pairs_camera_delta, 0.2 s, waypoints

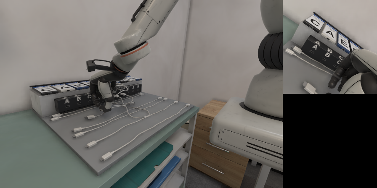R -164 59 545, -14 92 37, -66 -37 65, 2, tips 25 49 155, 25 85 157, 9 61 105, -14 57 94, -30 56 84. Base. Camera 254, 5 -96 -27

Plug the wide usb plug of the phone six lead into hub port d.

position x=-2 y=+3 z=-1 rotation rx=+0.0 ry=+0.1 rz=+0.1 grip=+1 thumb thumb_x=+0 thumb_y=+0 thumb_z=+0 index index_x=+0 index_y=+0 index_z=+0 middle middle_x=+0 middle_y=+0 middle_z=+0 ring ring_x=+0 ring_y=+0 ring_z=+0 little little_x=+0 little_y=+0 little_z=+0
